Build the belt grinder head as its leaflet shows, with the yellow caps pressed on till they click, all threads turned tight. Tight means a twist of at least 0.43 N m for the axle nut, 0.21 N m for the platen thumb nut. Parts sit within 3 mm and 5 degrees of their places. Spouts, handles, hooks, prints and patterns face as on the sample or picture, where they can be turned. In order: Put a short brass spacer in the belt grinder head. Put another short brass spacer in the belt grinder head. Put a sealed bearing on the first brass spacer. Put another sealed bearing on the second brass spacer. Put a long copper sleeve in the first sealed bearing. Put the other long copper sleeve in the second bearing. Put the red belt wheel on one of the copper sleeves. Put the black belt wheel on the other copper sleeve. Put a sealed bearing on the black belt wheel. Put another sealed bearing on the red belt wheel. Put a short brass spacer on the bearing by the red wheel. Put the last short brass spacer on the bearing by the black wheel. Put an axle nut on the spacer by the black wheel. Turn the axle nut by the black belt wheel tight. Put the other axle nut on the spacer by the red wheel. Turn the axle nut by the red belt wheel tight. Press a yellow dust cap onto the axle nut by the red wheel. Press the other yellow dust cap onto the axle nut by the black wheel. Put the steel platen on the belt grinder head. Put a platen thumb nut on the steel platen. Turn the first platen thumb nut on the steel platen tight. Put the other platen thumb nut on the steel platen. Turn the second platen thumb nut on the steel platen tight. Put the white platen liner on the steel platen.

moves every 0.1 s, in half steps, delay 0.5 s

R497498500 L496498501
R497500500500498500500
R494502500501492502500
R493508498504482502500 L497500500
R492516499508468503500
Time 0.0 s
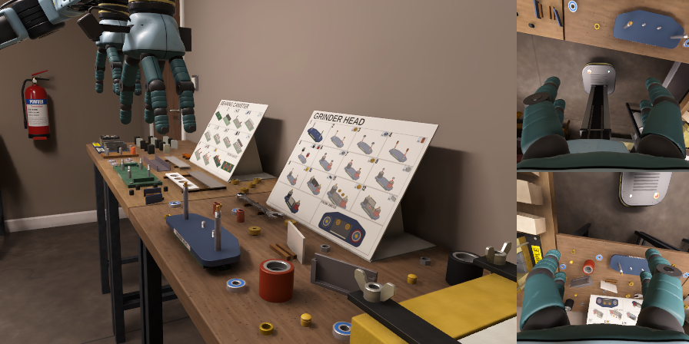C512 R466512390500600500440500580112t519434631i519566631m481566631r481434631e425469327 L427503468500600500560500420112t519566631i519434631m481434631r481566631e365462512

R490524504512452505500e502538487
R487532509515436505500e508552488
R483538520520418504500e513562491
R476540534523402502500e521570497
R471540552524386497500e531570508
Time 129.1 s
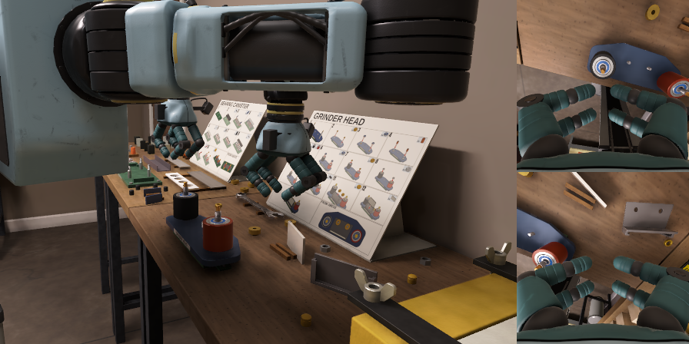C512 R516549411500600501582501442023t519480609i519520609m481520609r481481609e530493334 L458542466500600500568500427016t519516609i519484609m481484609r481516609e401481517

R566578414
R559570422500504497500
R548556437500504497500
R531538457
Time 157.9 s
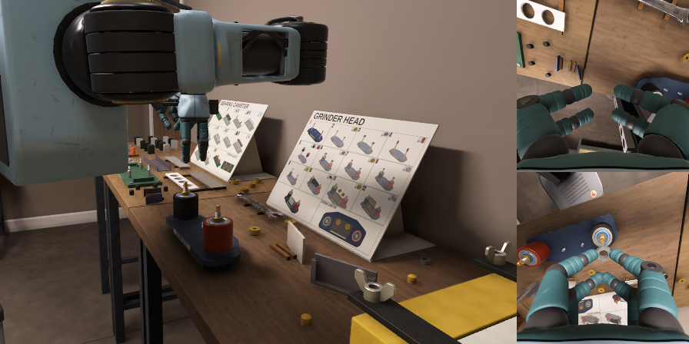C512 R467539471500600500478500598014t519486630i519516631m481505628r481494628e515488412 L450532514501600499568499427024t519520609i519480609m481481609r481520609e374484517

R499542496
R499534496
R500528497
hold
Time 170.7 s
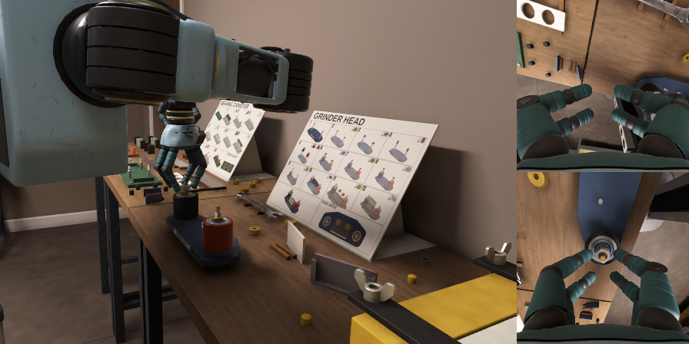C512 R458555472500600500438500421027t519479631i519522631m481519630r481481631e511499416 L450532514501600499568499427024t519520609i519480609m481481609r481520609e374485517

R513498478500350500500
R517500483500350500500
R519500486500350500500
R521498490500352500500
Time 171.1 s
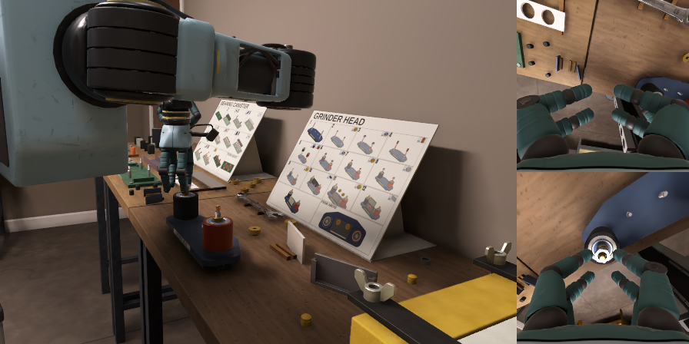C512 R457555468500600500518500402026t519479631i519521631m481521631r481479631e512497414 L450532514501600499568499427024t519520609i519480609m481481609r481520609e374485517

R522498494500352500500
R521498500500352500500
R521500503500350500500
R518500508500350500500
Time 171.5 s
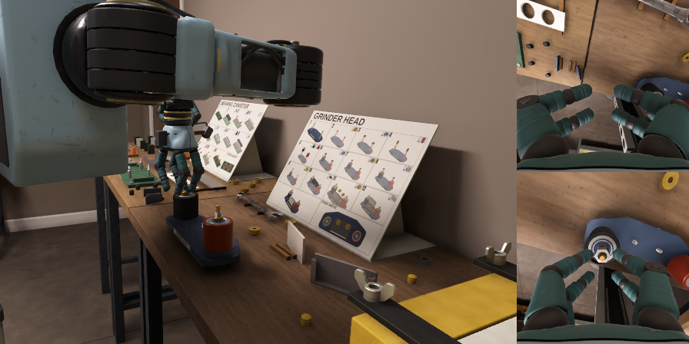C512 R460555465500600500585500448026t519479631i519521631m481521631r481479631e515496412 L450532514501600499568499427024t519520609i519480609m481481609r481520609e374485517

R516500512500350500500
R513498515500350500500
R509498516500354500500
R505498515500368500500
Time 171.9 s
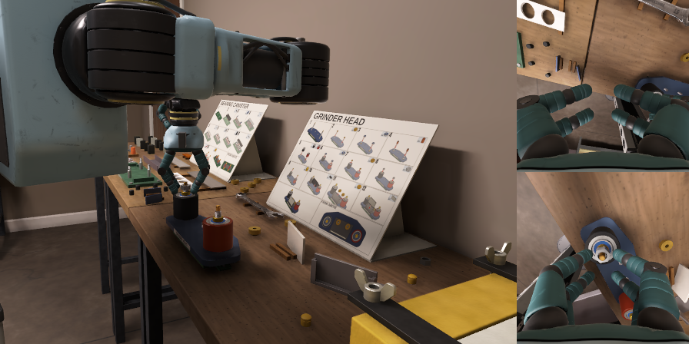C512 R463555465500600500596500529026t519479631i519521631m481521631r481479631e517495410 L450532514501600499568499427024t519520609i519480609m481481609r481520609e374485517

R503498513500388500500
R501500507500426500500
R500500503500460500500
hold
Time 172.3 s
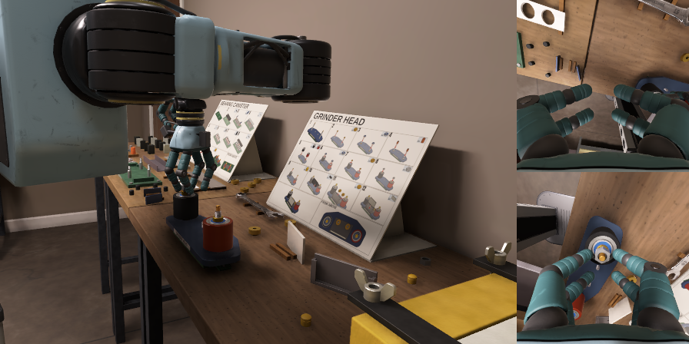C512 R466555468500600500542500591026t519479631i519521631m481521631r481479631e516495411 L450532514501600499568499427024t519520609i519480609m481481609r481520609e374485517

hold
R500498497
hold
R500498497501496502500t500504501i500495500m500495500r500505500
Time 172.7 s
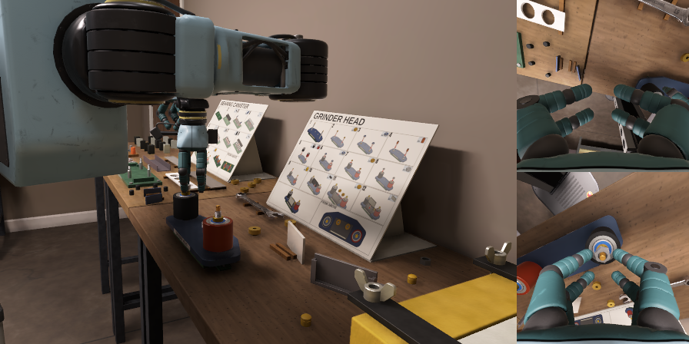C512 R466555470500600500485500599026t519479631i519521631m481521631r481479631e515494412 L450532514501600499568499427024t519520609i519480609m481481609r481520609e374485517

R499498498501490502500
R499500498502488499500t500504500i500495500m500495500r500505500
R499500498502488499500t500506500i500495500m500495500r500505500
Rt500506500i500495500m500495500r500505500
R500498497500492500500t499500500i500499500m500495500r500505500
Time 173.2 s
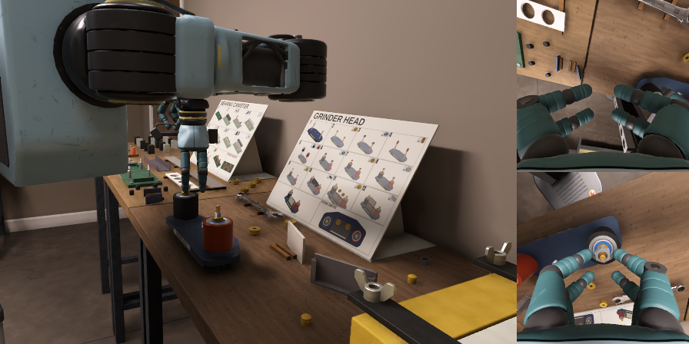C512 R466555470500600500481500598025t519480631i519520631m481520631r481480631e515494412 L450532514501600499568499427024t519520609i519480609m481481609r481520609e374485517

Rt500504498i500494497m500496498r500504498
R500500500500496500500t500509496i500485494m500489495r500511495
R499500496500514500500t500515493i500477489m500482490r500518490
R501498492501544502500t500515493i500476489m500483491r500517491
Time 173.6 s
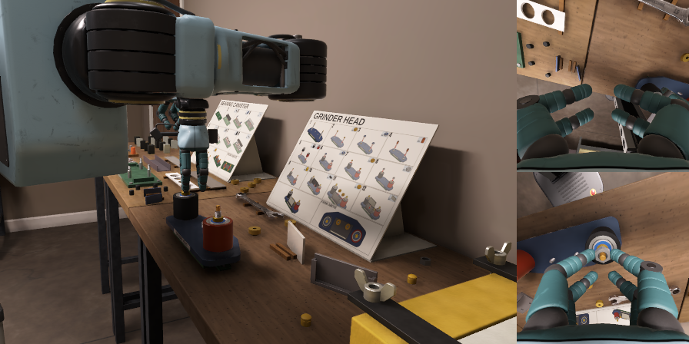C512 R466555470500600500475500597016t519484632i519516632m481514631r481486631e515494412 L450532514501600499568499427024t519520609i519480609m481481609r481520609e374485517

R500498484501582502500t500516493m500486493
R499498480501616502500
R494498478500638500500
R490498477500648500500
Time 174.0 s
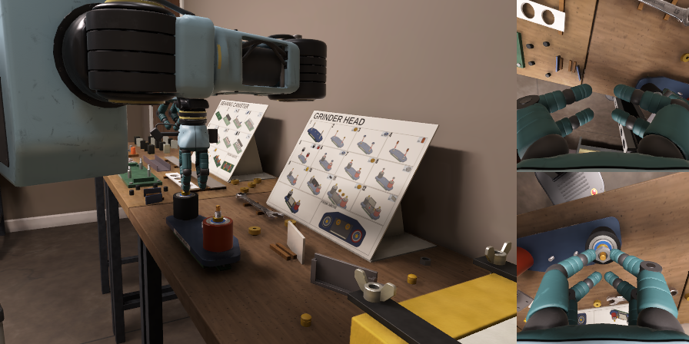C512 R466555470500600500474500597014t519485631i519515631m481506628r481494628e515494412 L450532514501600499568499427024t519520609i519480609m481481609r481520609e374485517

R487498479500652500500
R483498483501652502500
R480498486501652502500
R478498490501654502500
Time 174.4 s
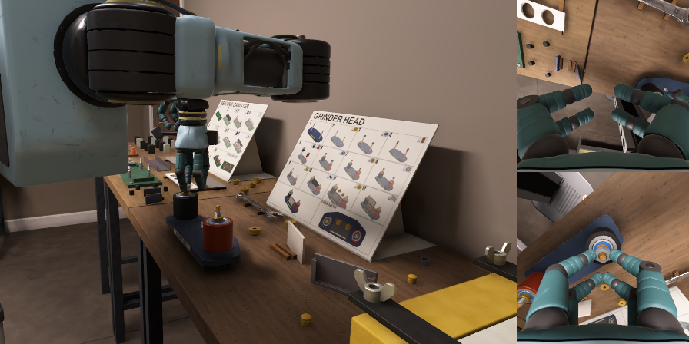C512 R466555468500600501529499596013t518485631i519515631m481506628r481495628e517495410 L450532514501600499568499427024t519520609i519480609m481481609r481520609e374485517

R478498496500654503500
R477498501500654503500
R478498506500654503500
R481498509500654500500e483514514
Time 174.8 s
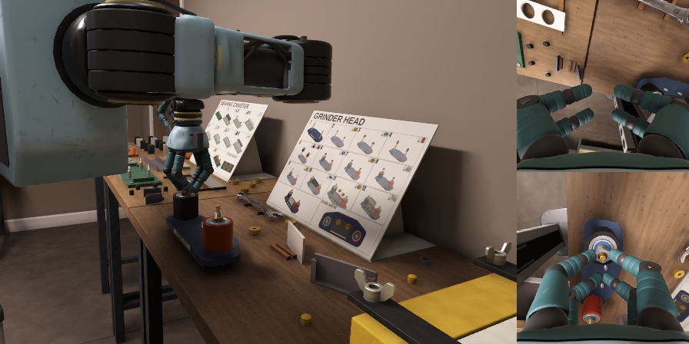C512 R464555465500600501591499542013t518486631i519515631m481505628r481495628e517495410 L450532514501600499568499427024t519520609i519480609m481481609r481520609e374485517

R483498514500652500500
R488498516500652500500
R492498518501652502500
R496498520501654502500
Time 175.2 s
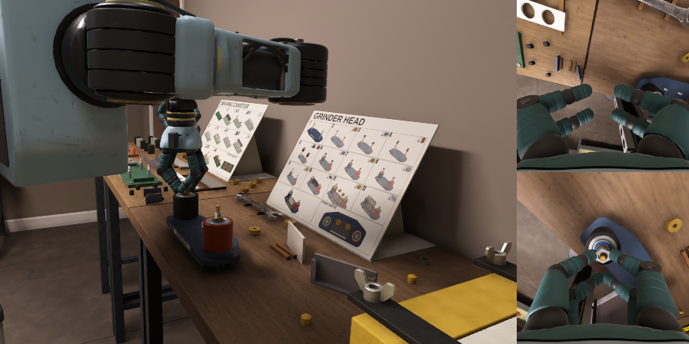C512 R460555465500600500591501458013t518486631i519515631m481505628r481495628e515496412 L450532514501600499568499427024t519520609i519480609m481481609r481520609e374485517

R501498520500654500500
R506498519500654500500
R512498516500652500500
R515498514500652500500
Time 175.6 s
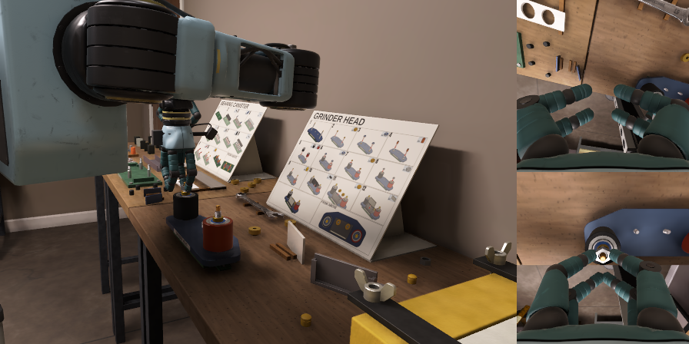C512 R457555468500600500527500404013t518486631i519515631m481505628r481495628e512498414 L450532514501600499568499427024t519520609i519480609m481481609r481520609e374484517

R519498510500652500500
R521498506500654500500
R521498503500644500500
R519498497500628500500
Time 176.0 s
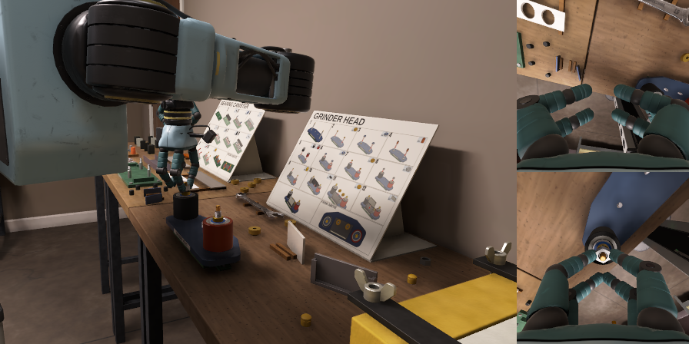C512 R458555472499600500444500417013t518486631i519515631m481505628r481495628e511499415 L450532514501600499568499427024t519520609i519480609m481481609r481520609e374484517

R515498495500596500500
R507498496500558500500t500515494i499476489
hold
R500498497
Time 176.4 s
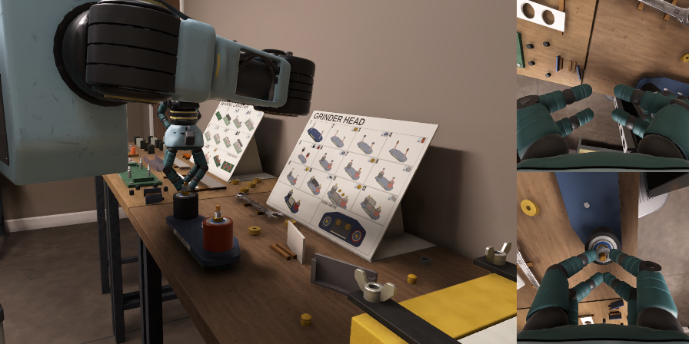C512 R461555474500600500401500487013t518486631i519515631m481505628r481495628e511501415 L450532514501600499568499427024t519520609i519480609m481481609r481520609e374484517

hold
hold
Ri499476489
Ri499476489
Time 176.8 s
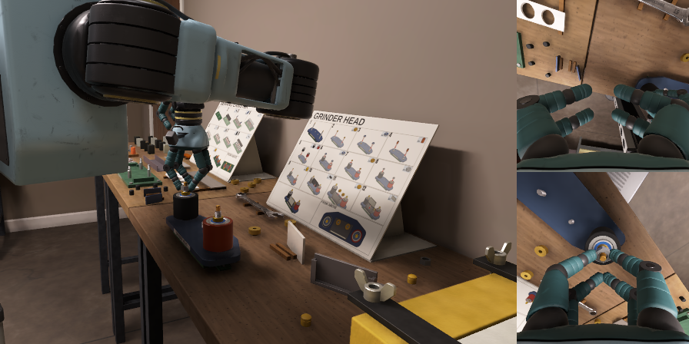C512 R463555474499600500404499529013t518485631i519515631m481505628r481495628e512501414 L450532514501600499568499427024t519520609i519480609m481481609r481520609e374484517

Ri499476489
Ri499476488
R499496496i499476488
Ri499476488
Ri499477488
R500498497i498476488
Ri498476488
Rt500512496i499482492m500490495r500510495
R500498497500498500500t500504499i500494498m500496499r500503499
R499498496500490500500t500499500i500501500m500501500r500499500
R495498497502464499500t500497500i500503500m500503500r500497500
R490498498502434499500t500495500i500505500m500505500r500495500
R485498498502400499500t500494499i500505499m500510501r500490501
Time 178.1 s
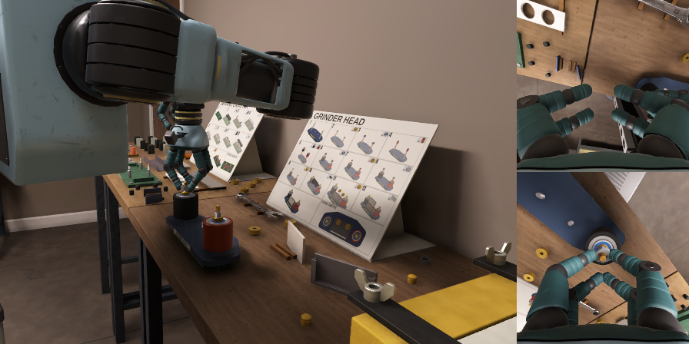C512 R463555473500600500405499530013t518485631i519515631m481506628r481494628e512501414 L450532514501600499568499427024t519520609i519480609m481481609r481520609e374484517

R479498494500376500500t500497500m500511502r500490502
R478498490500360500500i500502500m500509502r500491502
R480498486499354498500m500506501r500494502
R486500483500352497500m500504501
